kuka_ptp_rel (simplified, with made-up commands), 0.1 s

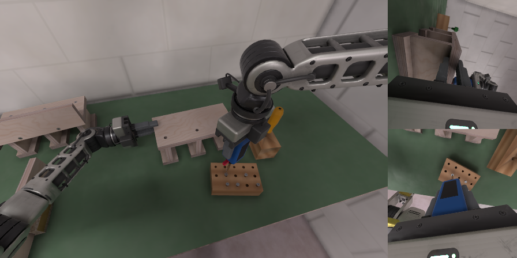R joints 98 36 -101 123 -88 81 47, 339 -97 201, 1 1 -100, 63 -78 0, 42. L joints 18 31 -23 70 -49 64 -13, 487 137 107, 30 -95 0, 0 0 100, 18. Torso joints 466. Base. Head 0 50. Camera 116 1 535, 64 0 -76, 1 -100 0

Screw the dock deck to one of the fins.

R: PTP_REL {A1 0.44, A2 0.08, A3 0.42, A4 0.03, A5 0.65, A6 0.39, A7 -0.10}
R: GRIP(31.6)
L: PTP_REL {A1 -0.03, A2 0.03, A3 0.01, A4 0.07, A5 0.00, A6 -0.02, A7 0.02}
L: GRIP(0.4)
